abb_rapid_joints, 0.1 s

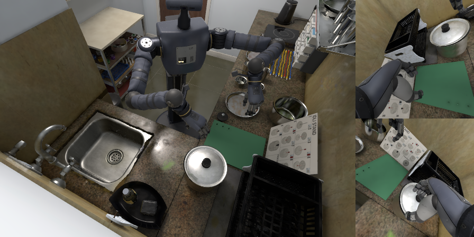R joints 68 25 -40 87 69 -90 -8, 602 -92 316, 0 0 -100, 58 81 0, 60, tips 15 9 124, 21 84 125, 4 84 125, -13 85 122, -27 87 109. L joints 94 58 -82 115 69 -74 50, 541 210 305, 0 0 -100, -98 18 0, 46, tips 15 -17 125, 24 -77 125, 7 -77 126, -10 -40 66, -21 -39 60. Torso joints 771. Base. Camera 1012 -303 1028, -56 16 -81, 26 96 1
T_ROB_R: MoveAbsJ [68.4,24.8,-39.9,87.1,69.3,-89.8,-8.1], vmax, fine, tool0;
T_ROB_R: g_MoveTo 60.4;
T_ROB_R: Set_thumb [14.9,8.8,124.4];
T_ROB_R: Set_index [21.2,83.9,125.1];
T_ROB_R: Set_middle [3.9,84.4,125.3];
T_ROB_R: Set_ring [-12.7,84.8,121.5];
T_ROB_R: Set_little [-27.4,86.5,109.2];
T_ROB_L: MoveAbsJ [94.2,57.6,-82.3,115.4,68.9,-74.3,49.9], vmax, fine, tool0;
T_ROB_L: g_MoveTo 45.5;
T_ROB_L: Set_thumb [15.2,-16.7,124.6];
T_ROB_L: Set_index [23.7,-77.1,125.4];
T_ROB_L: Set_middle [6.8,-77.4,125.7];
T_ROB_L: Set_ring [-9.7,-39.9,66.2];
T_ROB_L: Set_little [-21.0,-38.5,59.5];
Set_torso [770.8];
Set_base [0.0,0.0,0.0];

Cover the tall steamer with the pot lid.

Stop;
